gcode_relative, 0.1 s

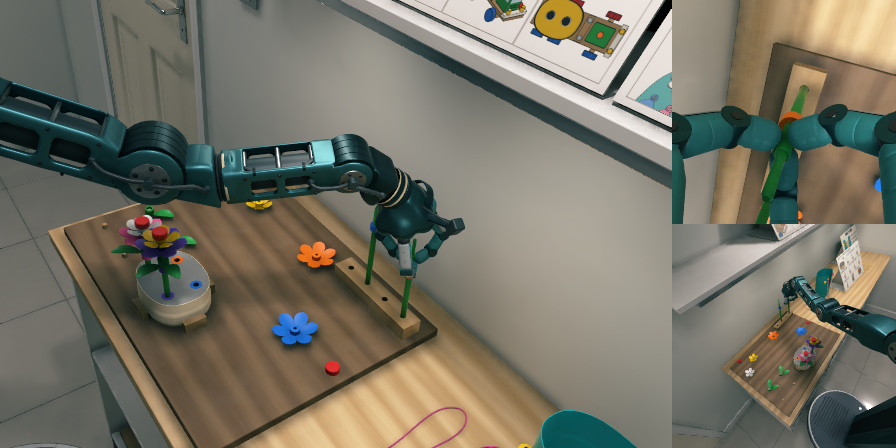R 711 -312 966, 23 -11 -97, -93 27 -25, 7, tips 0 -11 136, 10 6 136, -11 6 136. Base. Camera 119 -850 1634, 49 62 -61, 82 -58 7

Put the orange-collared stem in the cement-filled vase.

G91 G1 X0.0 Y0.0 Z0.0 A0.0 B0.0 C0.0 S0.0
M100 (thumb) 0.0 2.8 -0.9
M100 (index) -2.2 -1.1 -1.8
M100 (middle) 2.2 -1.1 -1.8
